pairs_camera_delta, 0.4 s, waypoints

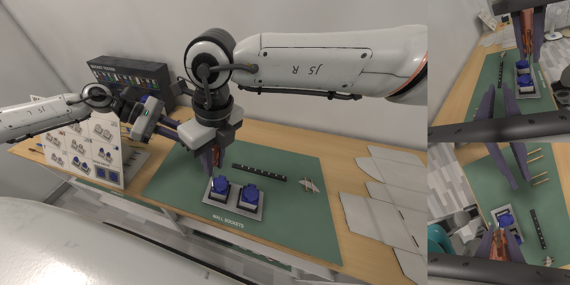R -1 65 380, 0 68 73, 74 -50 46, 25. L -67 -13 461, 83 37 41, -12 84 -52, 20. Base. Camera 546, 0 -68 -74

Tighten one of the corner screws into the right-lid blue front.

R: position x=+0 y=+0 z=+1 rotation rx=+0.0 ry=-37.6 rz=-40.7 grip=-25 | L: position x=+1 y=+0 z=+0 | base forward=+0 left=+0 turn_left=+0.0
